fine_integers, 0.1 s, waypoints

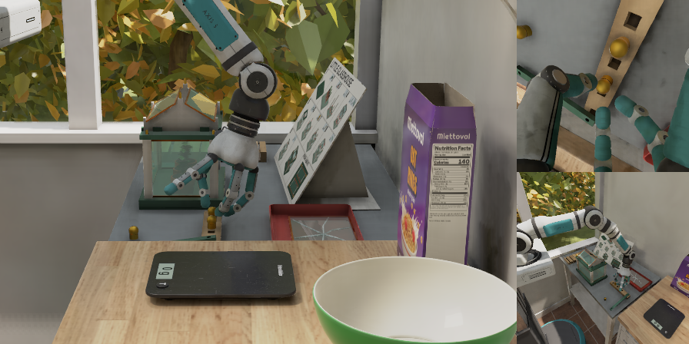R 609 -151 66, -31 -16 -94, 84 -50 -19, 30, tips 0 -23 147, 113 -37 129, 13 18 146, -13 19 147, -113 -37 129. Base. Camera 809 -1714 594, -7 96 -28, 100 8 1
60853,-15116,6615,-26525,-15590,5460,2974,0,-2323,14650,11278,-3655,12900,1292,1843,14641,-1325,1864,14665,-11276,-3679,12923,0,0,0

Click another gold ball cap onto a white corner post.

60087,-15577,4615,-26490,-15620,5388,1848,0,-1646,14655,11160,-3659,13002,979,1365,14651,-947,1342,14678,-11221,-3653,12959,8,0,0
